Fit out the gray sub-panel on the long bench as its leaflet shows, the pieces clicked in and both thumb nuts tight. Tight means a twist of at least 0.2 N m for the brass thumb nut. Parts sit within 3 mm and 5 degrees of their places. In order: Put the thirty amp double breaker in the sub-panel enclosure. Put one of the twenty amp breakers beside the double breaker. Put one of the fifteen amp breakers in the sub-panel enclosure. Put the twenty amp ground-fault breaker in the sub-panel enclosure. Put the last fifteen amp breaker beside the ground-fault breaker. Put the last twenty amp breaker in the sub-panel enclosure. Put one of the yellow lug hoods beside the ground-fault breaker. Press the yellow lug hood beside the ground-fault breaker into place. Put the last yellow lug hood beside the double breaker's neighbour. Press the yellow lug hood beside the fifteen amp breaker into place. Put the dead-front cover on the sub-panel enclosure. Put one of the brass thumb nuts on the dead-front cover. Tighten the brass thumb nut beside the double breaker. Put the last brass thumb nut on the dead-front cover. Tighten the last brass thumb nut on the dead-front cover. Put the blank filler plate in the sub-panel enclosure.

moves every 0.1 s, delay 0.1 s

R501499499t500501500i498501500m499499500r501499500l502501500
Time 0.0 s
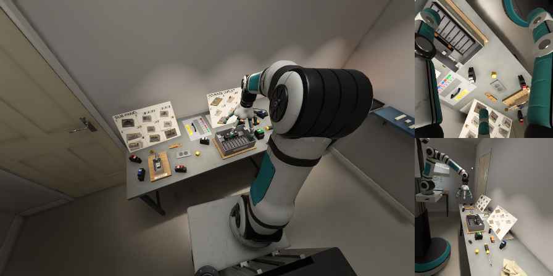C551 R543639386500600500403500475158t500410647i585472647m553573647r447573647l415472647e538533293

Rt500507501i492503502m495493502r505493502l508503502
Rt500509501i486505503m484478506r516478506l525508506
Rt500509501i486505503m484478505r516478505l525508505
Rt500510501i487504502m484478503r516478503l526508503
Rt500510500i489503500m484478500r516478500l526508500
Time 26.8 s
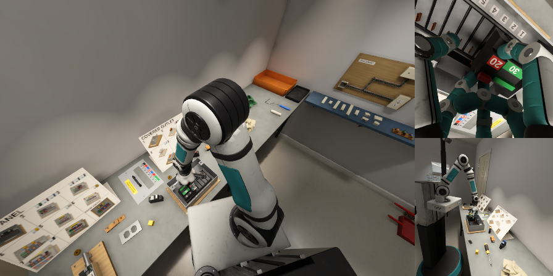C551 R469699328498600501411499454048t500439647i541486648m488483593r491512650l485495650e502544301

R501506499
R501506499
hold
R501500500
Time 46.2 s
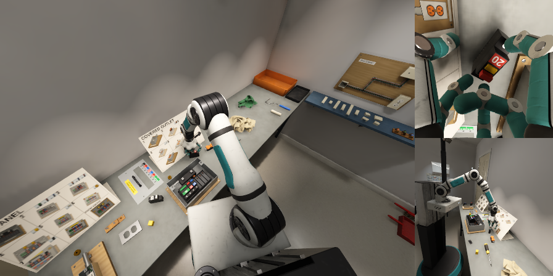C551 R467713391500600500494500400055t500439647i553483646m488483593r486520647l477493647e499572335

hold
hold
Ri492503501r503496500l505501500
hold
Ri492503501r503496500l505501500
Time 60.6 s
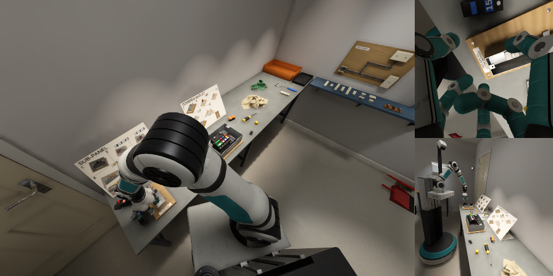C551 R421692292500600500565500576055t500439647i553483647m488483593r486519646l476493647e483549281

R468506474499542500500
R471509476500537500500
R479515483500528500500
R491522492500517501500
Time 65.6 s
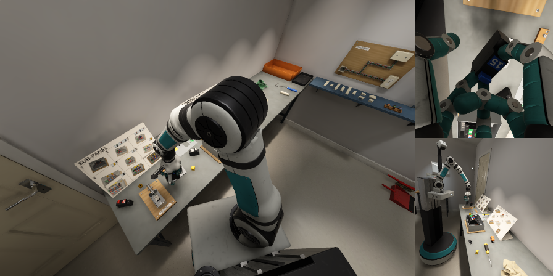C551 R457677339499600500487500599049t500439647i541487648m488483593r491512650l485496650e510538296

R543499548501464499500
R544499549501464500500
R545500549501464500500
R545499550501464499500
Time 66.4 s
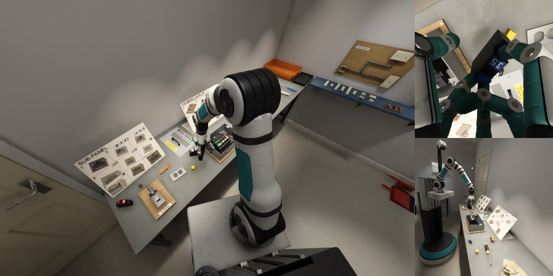C551 R493678381500600499408500539049t500439647i541487648m488483593r491512650l485496650e521544315

R545499550501468500500
R545500549501470499500
R544500549501472499500
R543500548501474500500
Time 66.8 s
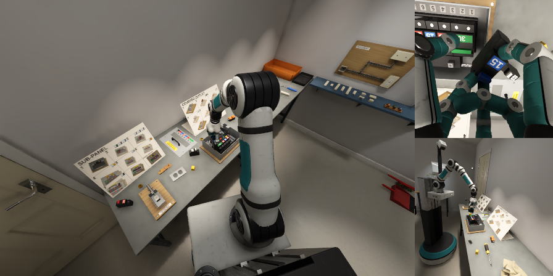C551 R512678403500600499400500494049t500439647i541487648m488483593r491512650l485496650e527551327

R541500544501477500500
R537500540501480500500
R532500535501483499500
R528502530501487499500
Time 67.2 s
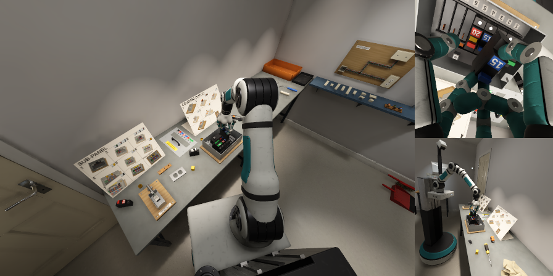C551 R528678421499600499407499463049t500439647i541487648m488483593r491512650l485496650e534561337

R519509520501491500500
R511515511500495500500
R504512504
R501504500
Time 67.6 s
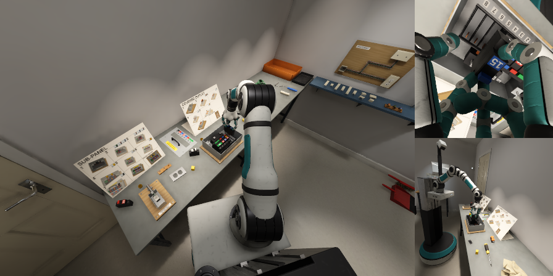C551 R535683429500600499412499452049t500439647i541487648m488483593r490512650l485496650e536568342

R500499498501500500500
hold
R500499499
R500507498
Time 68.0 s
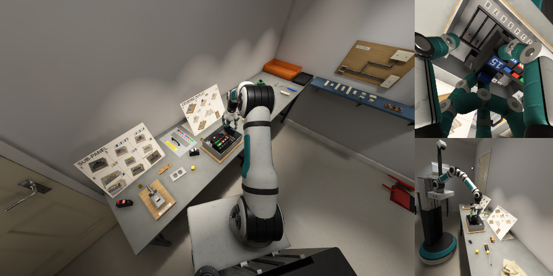C551 R535684429500600500412500452049t500439647i541487648m488483593r491512650l485496650e536568342

R499515495501500501500
R499521494502500501500
R499522495502501501500
R499521496501501501500
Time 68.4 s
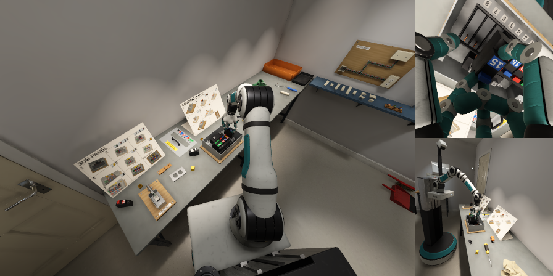C551 R535691428499600501412499452049t500439647i541487648m488483593r491512650l485496650e536570344

R499518497501500501500
R499513497
R500509497
R500507498
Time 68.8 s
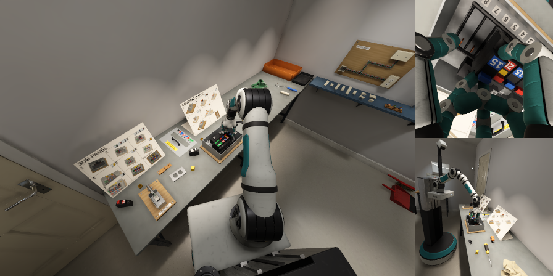C551 R534698427498600502412499452049t500439647i541487648m488483593r491512650l485496650e536572345

R500506499
R500506500
R500506499
hold
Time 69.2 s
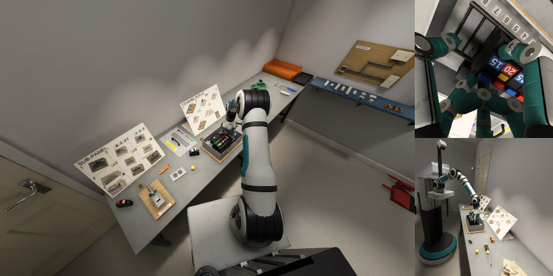C551 R534702427498600502412499452049t500439647i541487648m488483593r491512650l485496650e536574347

hold
R501505499
R501509499
R500514498
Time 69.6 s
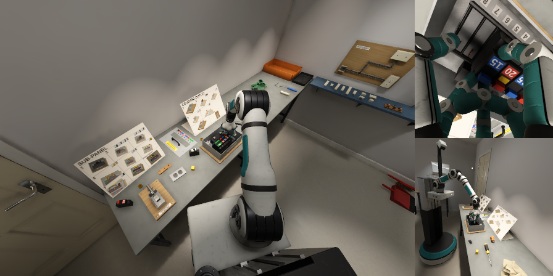C551 R534703428498600503412499452049t500439647i541487647m488483593r490512650l485496650e536575347

R500518498
R501518498r502498499
Ri492503499
hold
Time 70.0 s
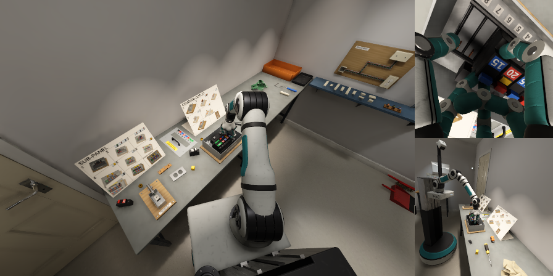C551 R534703429498600503412500452047t500439647i543487647m488483593r493511649l488496649e536576349

hold
R502509496
R502501496
R502497497
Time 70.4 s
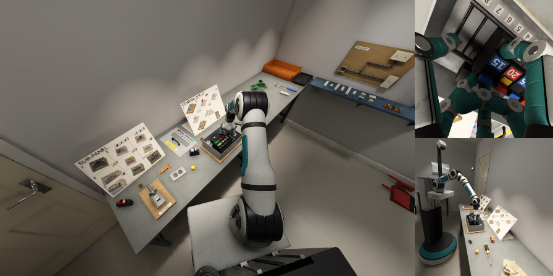C551 R534703428498600503412499452048t500439647i543487647m488483593r492511649l487496649e536576348

R501495498l505500498
Ri493502499
R501496498r504497498
Rr503497498
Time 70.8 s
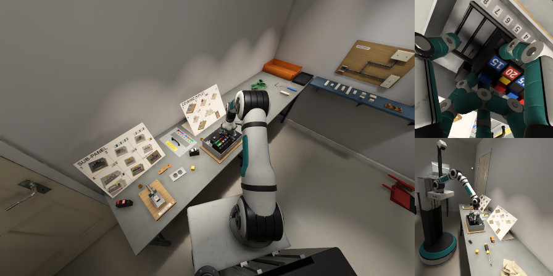C551 R534702427498600502412499452048t500439647i542487647m488483593r491512650l486496649e536575347

Ri494502499l507500497
Ri509497500r497505500l495498500
Ri510497500
Ri510497500l495498500
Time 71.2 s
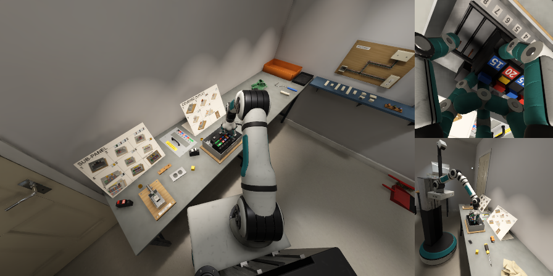C551 R534702427498600502412499452050t500439647i545486648m488483593r490513649l484496649e536574346

R500500499i508498500r498503501l494498501
Ri503499500r498503500l495498500
Ri500499499r497504500l495498500
Ri499500499r497505500l495498500
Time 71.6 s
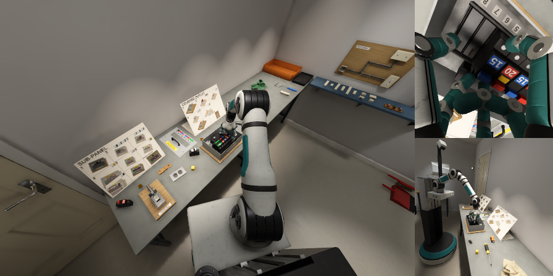C551 R534702427498600502412499452053t500439647i554483648m488483593r487518650l478494650e536574347

Rr498504499l497499499
Rr499502499l499499499
Rr500500498l501500498
Rr501498498l502500498
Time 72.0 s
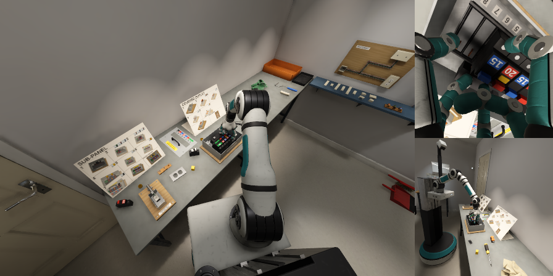C551 R534702427498600502412499452055t500439647i552483647m488483593r485520647l477492647e536574347

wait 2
R501486499
R499472498
R491466492500499500500
R481470484500497500500
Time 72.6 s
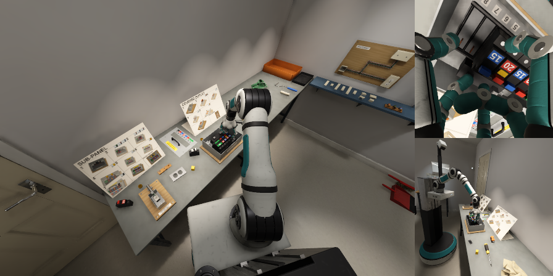C551 R533695427498600502412499452055t500439647i552483647m488483593r486520647l477492647e535568343

R466480474500495500500
R454490465500494500500
R448496461499494500500
R447497460499493500500
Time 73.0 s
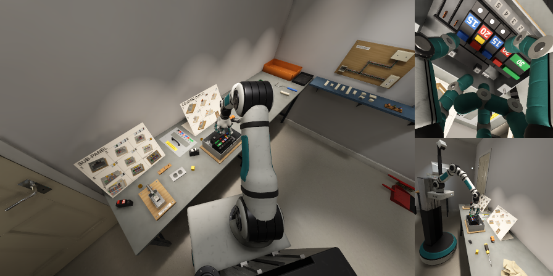C551 R518688415498600503416500446055t500439647i553483647m488483593r486520647l477492647e527558334

R447498460500492500500
R447499460500492500500
R447499460499491500500
R448499459499491500500
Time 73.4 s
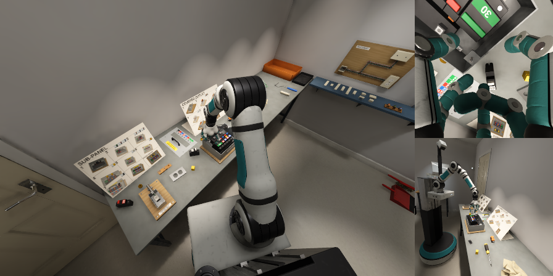C551 R495687398498600502423500437055t500439647i553483647m488483593r486520647l477492647e517553326

R448499460500491500500
R448499460500491500500
R448499460499490501500
R448499460499490501500
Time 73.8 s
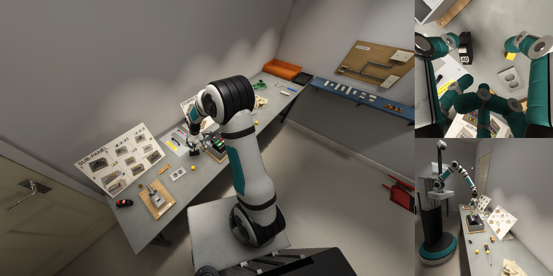C551 R472687380499600502432501426055t500439647i553483647m488483593r486520647l477492647e507550318

R448499460500490500500
R448499460500490500500
R448499460499490501500
R448499461499490501500
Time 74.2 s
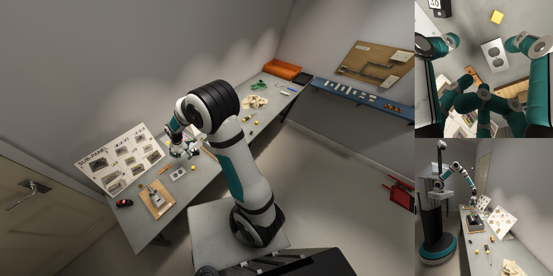C551 R449687363499600502444501417055t500439647i553483647m488483593r486520647l477492647e497550310

R448499460499490500500
R448499460499491500500
R448498460500491501500
R448499460500490501500
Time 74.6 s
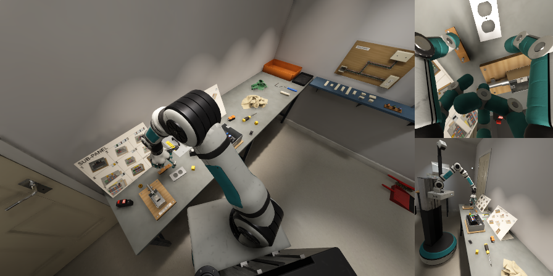C551 R427687346500600501456501410055t500439647i553483647m488483593r486520647l477492647e487554303

R448498460500490500500
R448499460499491500500
R448499460499492501500
R448499460499492501500
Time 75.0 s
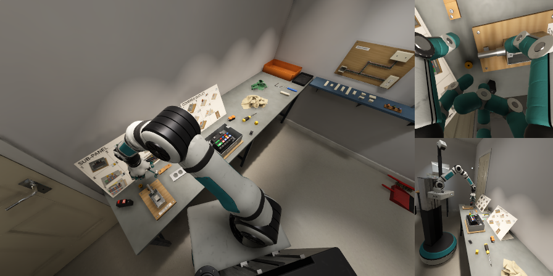C551 R401687326500600500471500404055t500439647i553483647m488483593r486520647l477492647e476560296

R449500461500492500500
R450502462500493500500
R454504464500494501500
R460508468499495501500
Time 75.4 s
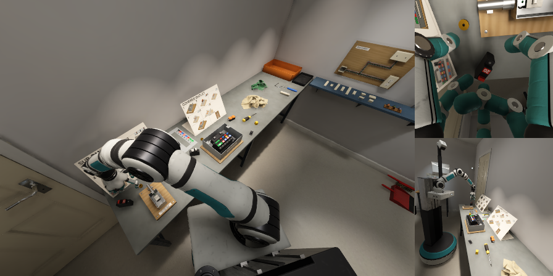C551 R380688310501600501481501402055t500439647i553483647m488483593r486520647l477492647e465572289

R470516476499495501500
R481524485500496501500
R492527493500498501500
R499525497
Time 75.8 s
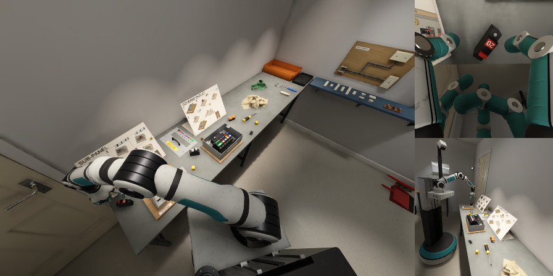C551 R370698303501600500487500401055t500439647i553483647m488483593r486520647l477492647e458584286

R501515500
R501505500
hold
hold
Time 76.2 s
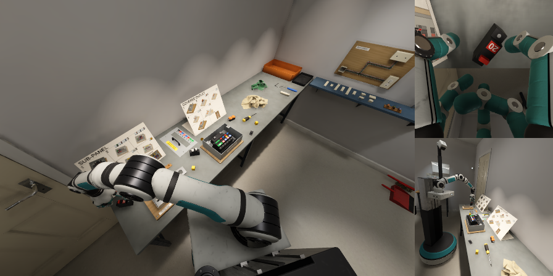C551 R370702303500600500487500401055t500439647i553483647m488483593r486520647l477492647e457586286

R502507501
R502517502
R501521501
R500518500
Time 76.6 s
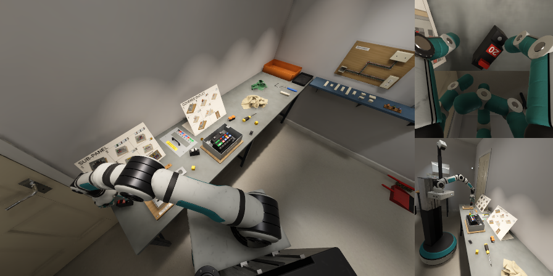C551 R370707303500600500487500401055t500439647i553483647m488483593r486520647l477492647e455590287

R502515500
R502512500
hold
R501501499
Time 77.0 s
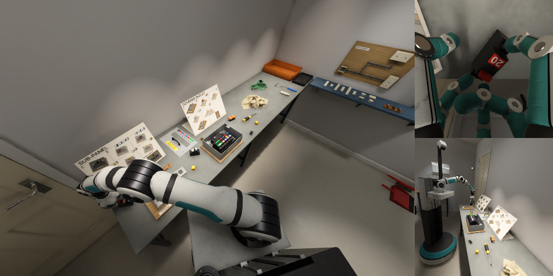C551 R370713304500600500487500401055t500439647i553483647m488483593r486520647l477492647e454594287

hold
hold
Ri491503500r503496500l505502500
Ri492502500
Ri492502500r503496500l505502500
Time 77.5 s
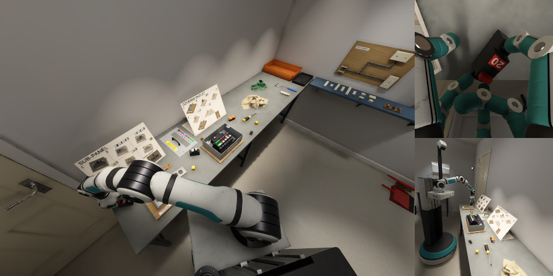C551 R370714303500600500487500401053t500439647i549484647m488483593r487518647l479493647e454594287

Ri492502500r503496500l505502500
Ri492503500r503496500l505502500
Ri493503500r503496500l505502500
Ri493503500r503496500l505501500
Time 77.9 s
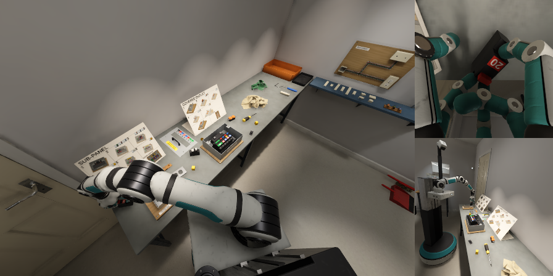C551 R370714303500600500487500401050t500439647i541486647m488483593r490514648l484495648e454594287

Ri492503499l506501499
Ri490503499r504496500l506500500
Ri488504497r504496499l507500498
Rr505495498
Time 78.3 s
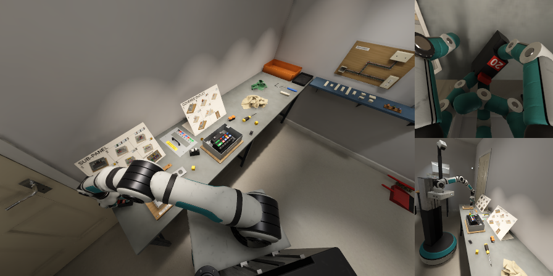C551 R370713303500600500487500401049t500439647i541487648m488483593r490513649l485495650e454594287

hold
R501498499
R501486499
R501471500
R501457500500501500500
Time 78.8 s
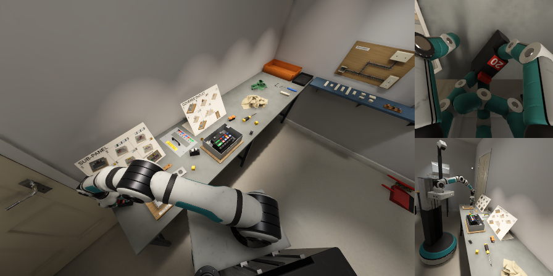C551 R370710303500600500487500401049t500439647i541487648m488483593r491512650l486495649e456590287

R504450500500503500500
R509444505500505500500
R519444512500506500500
R533456524500506500500
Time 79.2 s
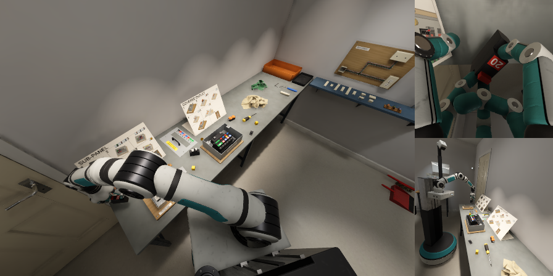C551 R372689305499600500481500402049t500439647i541487648m488483593r491512650l486495649e463574287

R546470533500506499500
R553483538500507499500
R554491540500508499500
R555496540500508499500
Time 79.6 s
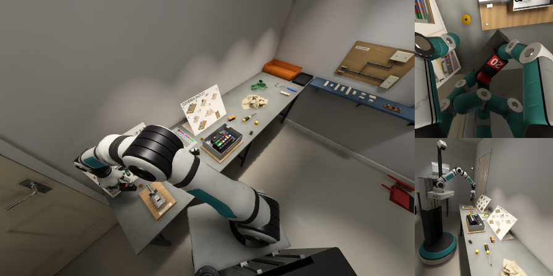C551 R391678320499600500472500404049t500439647i541487648m488483593r491512650l486495649e476559293

R555498539500508500500
R555499539501508500500
R555499539501508499500
R555499540500509499500
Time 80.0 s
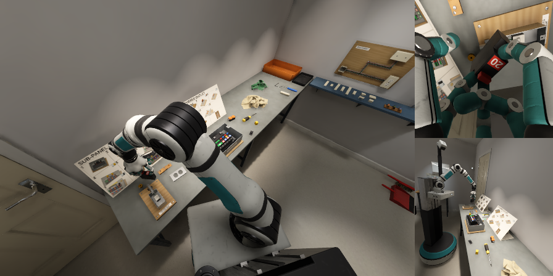C551 R414677337499600500460500408049t500439647i541487648m488483593r491512650l486495649e487552299

R555499540500509499500
R555498539500509499500
R555498539500509500500
R555499539501509500500
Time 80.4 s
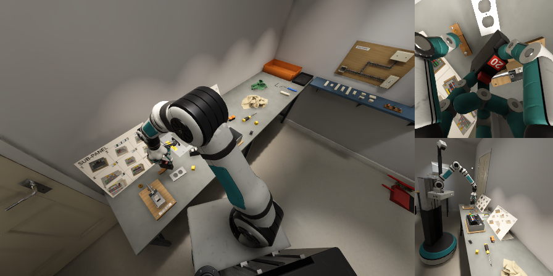C551 R437677355500600499448499414049t500439647i541487648m488483593r491512650l486495649e498548306

R554499540501509499500
R554499539500509499500
R555498539500509499500
R555498539501509499500
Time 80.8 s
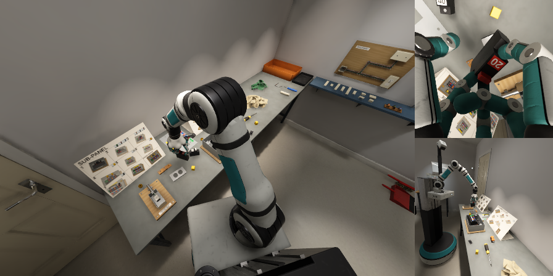C551 R459678372499600499437499422049t500439647i541487648m488483593r491512650l486495649e507547313

R555499539501509500500
R555499539501509500500
R555499540500509499500
R554499540500508499500
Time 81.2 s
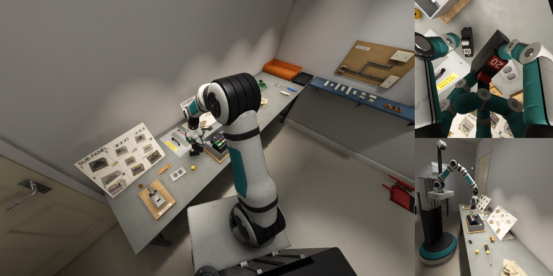C551 R482677390499600500427499431049t500439647i541487648m488483593r491512650l486495649e516549320

R554499539501508500500
R555498539501508500500
R555498539500508499500
R554499539500507499500
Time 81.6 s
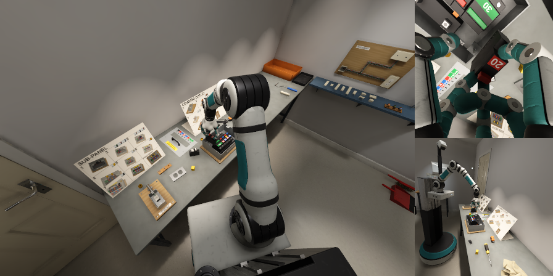C551 R505677408499600500420499441049t500439647i541487648m488483593r491512650l486495649e525554329

R553500538501506499500
R550500535501506500500
R545499532501505500500
R539500528500504500500
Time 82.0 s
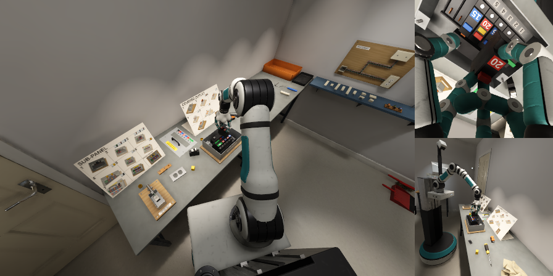C551 R526678424499600499414499448049t500439647i541487648m488483593r491512650l486495649e533562338

R533502523500503499500
R523510515501502499500
R512515508
R504511503501501500500
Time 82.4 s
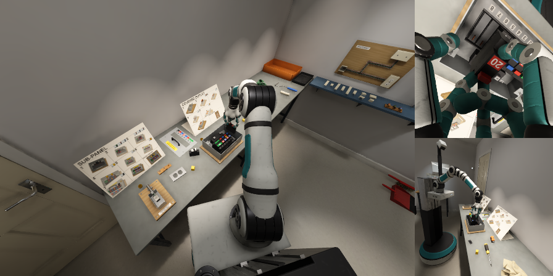C551 R538681433500600500412500452049t500439647i541487648m488483593r491512650l486495649e538570344

hold
hold
hold
hold
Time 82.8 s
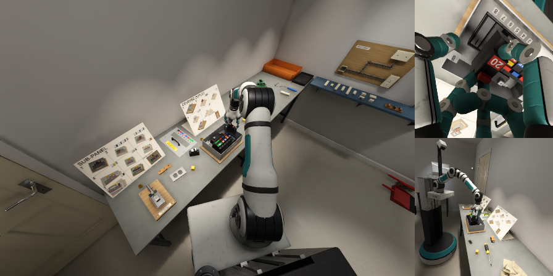C551 R539683434500600500412500452049t500439647i541487648m488483593r491512650l486495649e538570344

hold
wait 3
R499508497
R499517496500499500500
R499523495500499501500
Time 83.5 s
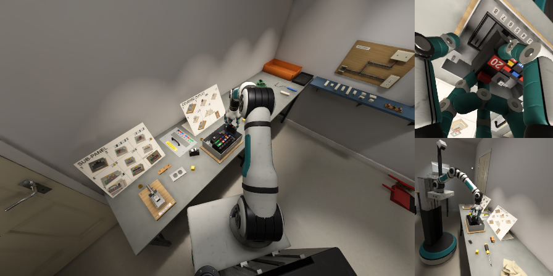C551 R539687433500600500412500452049t500439647i541487648m488483593r491512650l486495649e538572345

R499523496500499501500
R499521497500499501500
R499518497
R500513498
